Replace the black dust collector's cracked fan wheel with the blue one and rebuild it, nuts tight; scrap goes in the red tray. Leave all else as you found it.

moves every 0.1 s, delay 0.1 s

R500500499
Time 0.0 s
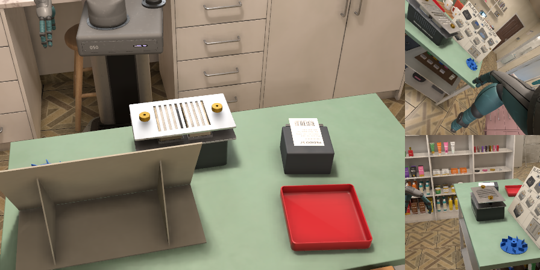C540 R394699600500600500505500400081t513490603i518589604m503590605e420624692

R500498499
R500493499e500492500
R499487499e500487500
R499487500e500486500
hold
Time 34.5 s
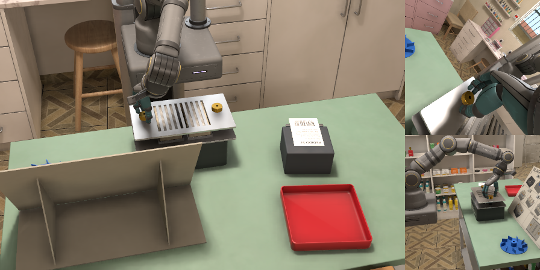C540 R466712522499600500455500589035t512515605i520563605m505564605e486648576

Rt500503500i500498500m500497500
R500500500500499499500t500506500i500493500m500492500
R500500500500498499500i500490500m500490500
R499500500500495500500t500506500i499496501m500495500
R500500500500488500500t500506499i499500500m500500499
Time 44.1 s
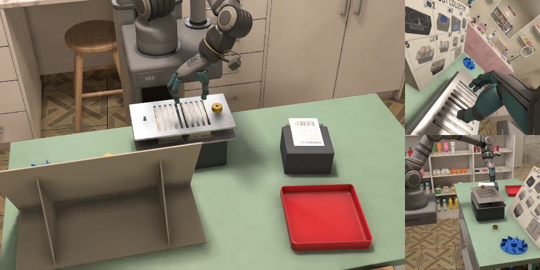C540 R498698521500600498400500499052t512507604i520571606m505571605e490632595

R544519533502559499500
R531522526502545499500
R517521516502528499500
R507517508
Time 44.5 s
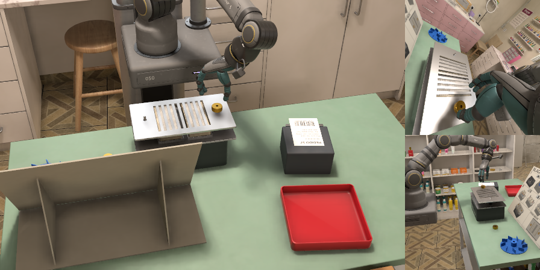C540 R511703530499600498417500556052t512507604i520571606m505571605e499643588

R502513502
hold
R500504500
hold
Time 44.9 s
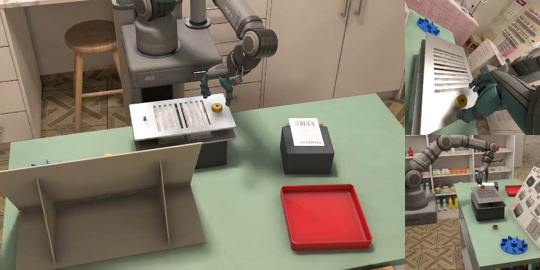C540 R512707531500600500421500562052t512507604i520571606m505571605e500646586

hold
R499500500
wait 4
R498500500
hold
hold
hold
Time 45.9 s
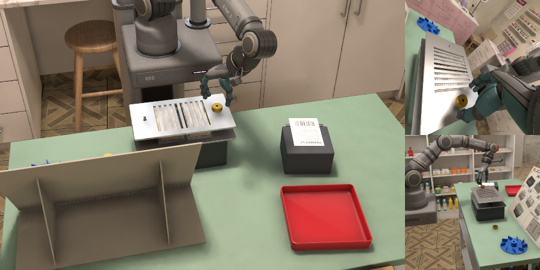C540 R512707531500600500421500562052t512507604i520571606m505571605e499646586

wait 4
R500507500t501506500i500496500m500495500
R500515500
R500517500i500495500m500495500
R500515500t500501500i500498500m500499500
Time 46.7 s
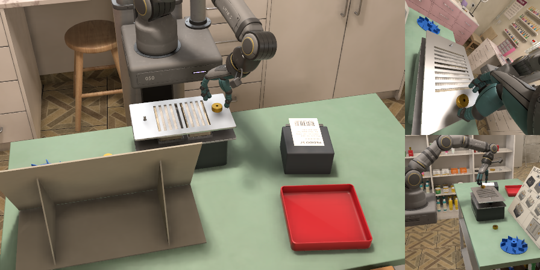C540 R512708531500600500421500562048t513509604i520570606m505569606e500646586

R499510500t500506499i499497499m500496499
R499506500t500501500i500497500m500498500
Rt500505499i500496499m500496499
Rt501514498i499492499m500493498
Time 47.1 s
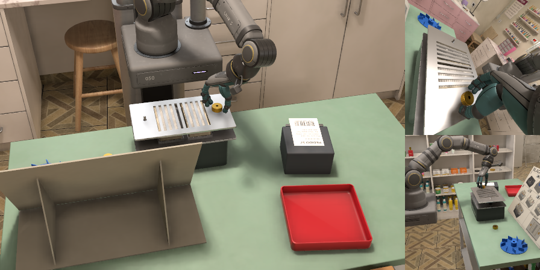C540 R512713532500600500421500562037t513515604i520565605m505564605e500647585

Rt500500501i499500500m500501500
Ri500502501
Rt499493501m500504501
hold
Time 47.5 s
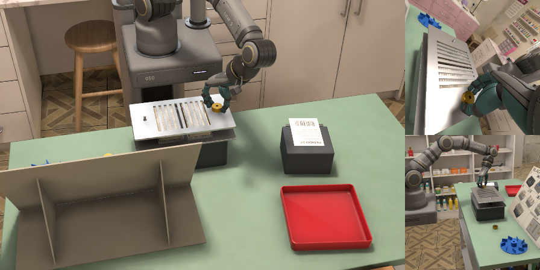C540 R512713532500600500421500562032t513518605i519562605m505563605e500647585

Rt500506500i500494500m500494500
Rt500506500i500489500m500489500
Rt500506500i500494500
Rt500506500i500494500m500495500
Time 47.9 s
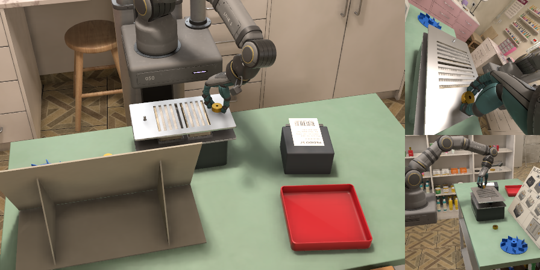C540 R512713532500600500421500562025t513519605i520557606m505557605e500647585

Rt500501499i500497499m500499499
Rt501513497i499492498m500494498
Rt502524492i498487496m500488495
Rt502524492i498487496
R499499500500496500500i498487496m499488495
R499499500500488500500
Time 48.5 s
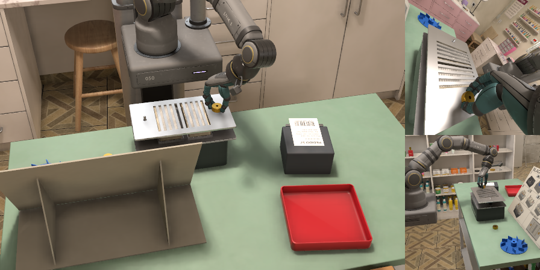C540 R512713532500600500421500561021t513522604i520555606m506556605e500647585

R499499500500481500500
R500499500500477500500
R500499500500475500500
R500499500500475500500
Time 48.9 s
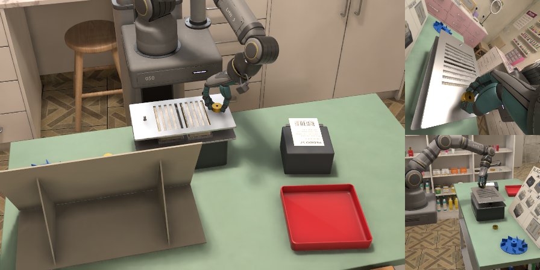C540 R512713532500600500411500545020t514522604i520555606m504555605e501645587

R499500500500474500500
R499499500500473500500
R499499500500476500500t501525491i498485495m500487495
Rt500522493i498487496m501489496
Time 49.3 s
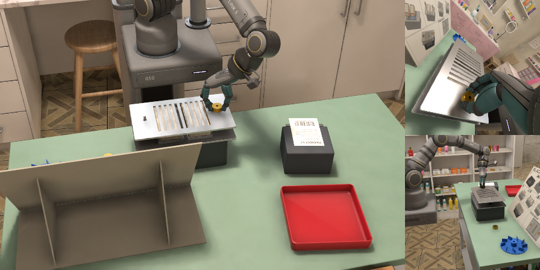C540 R512713532500600500402500518020t514522604i520555606m504555605e500640592

hold
Rt500522492
hold
hold
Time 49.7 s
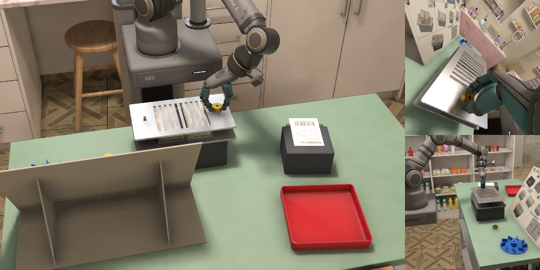C540 R512713532500600500400500508021t513522605i520555606m506555605e499638594

R500500500500483500500t500521493i498488496m499490496
R500500499500465500500t500520493
R499499500500445500500t500519494i499489497
R499499500500432500500m500491496
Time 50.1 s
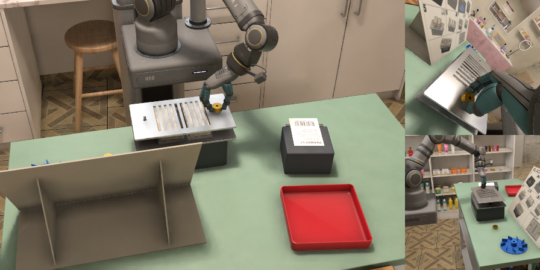C540 R512713531500600500401500487021t513522604i520555606m505555605e498636596

R499499500500424500500t501521493m500490496
R500499500500421500500t502524492i498488496m500489496
R500500501500419500500t503526491m499488495
R499500501500422500500
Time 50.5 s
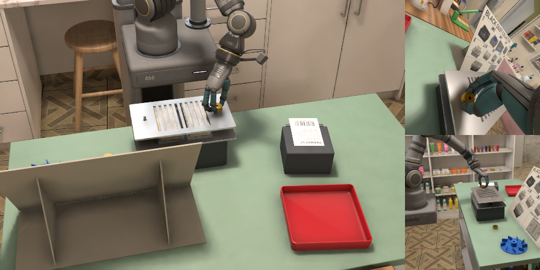C540 R512713531500600500441500419020t512521604i521553606m506555605e488626607

R499499501500435500500
R499499501500450500500t502525491
R499500501499462500500
R499500500499468500500
